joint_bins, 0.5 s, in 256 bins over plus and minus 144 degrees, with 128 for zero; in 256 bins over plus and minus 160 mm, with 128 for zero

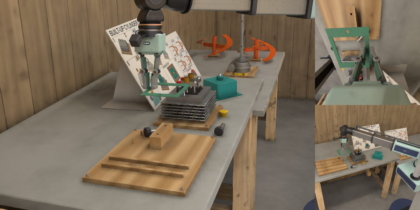R joints -45 96 181 181 5 -90 135, 626 610 138, 0 13 -99, 100 1 0, 10. Torso joints 604. Base. Camera 209 1633 446, 34 -88 -32, -94 -35 -4

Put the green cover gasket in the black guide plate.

133 130 100 100 128 125 124 0 128 128 128 128
